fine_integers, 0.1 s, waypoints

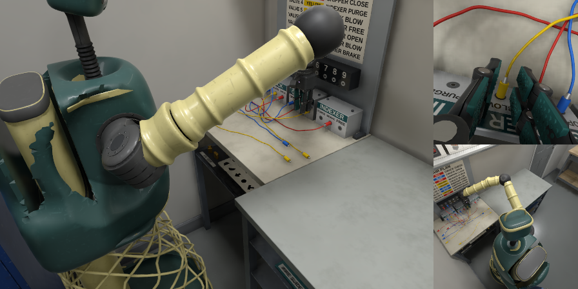R 799 -2 940, 1 0 -100, 0 100 0, 24. Base. Camera -24 -911 1585, 35 75 -56, 88 -47 -9
79913,-162,94049,33,31307,-13,2431,0,0,0

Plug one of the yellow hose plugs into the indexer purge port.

76551,-2638,98066,4403,30981,-32,2831,-24,3,-2
